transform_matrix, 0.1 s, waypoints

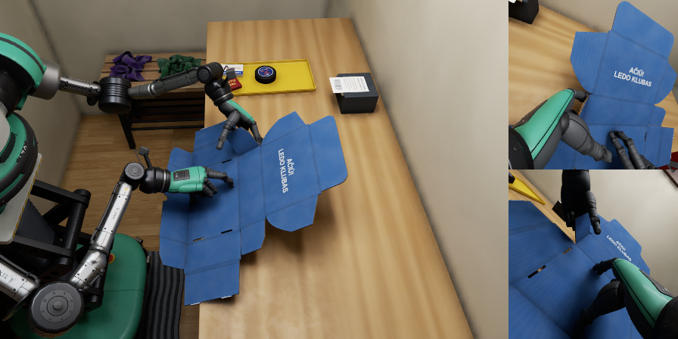R 552 -3 887, 47 1 -88, 87 19 46, 96, tips 16 -15 120, 24 106 124, 6 104 125, -10 40 66, -22 39 60. L 633 87 955, -14 -84 -52, -88 -13 45, 96, tips 15 12 123, 23 -109 123, 6 -106 125, -10 -40 66, -22 -39 60. Base. Camera 635 -650 1775, 3 63 -78, 100 -5 0
right matrix: -0.170 0.865 0.472 0.552 0.982 0.189 0.007 -0.003 -0.084 0.464 -0.882 0.887; gripper: 0.096; thumb: 0.016 -0.015 0.120; index: 0.024 0.106 0.124; middle: 0.006 0.104 0.125; ring: -0.010 0.040 0.066; little: -0.022 0.039 0.060
left matrix: 0.447 -0.883 -0.142 0.633 -0.525 -0.131 -0.841 0.087 0.724 0.450 -0.522 0.955; gripper: 0.096; thumb: 0.015 0.012 0.123; index: 0.023 -0.109 0.123; middle: 0.006 -0.106 0.125; ring: -0.010 -0.040 0.066; little: -0.022 -0.039 0.060
base: 0.000 0.000 0.000

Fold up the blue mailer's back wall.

right matrix: -0.183 0.936 0.301 0.557 0.982 0.191 0.001 -0.005 -0.056 0.295 -0.954 0.870; thumb: 0.016 -0.016 0.120; middle: 0.007 0.108 0.126; ring: -0.010 0.039 0.067; little: -0.021 0.039 0.060
left matrix: 0.257 -0.966 -0.008 0.630 -0.527 -0.134 -0.839 0.086 0.810 0.220 -0.544 0.938; thumb: 0.015 0.011 0.123; index: 0.024 -0.105 0.124
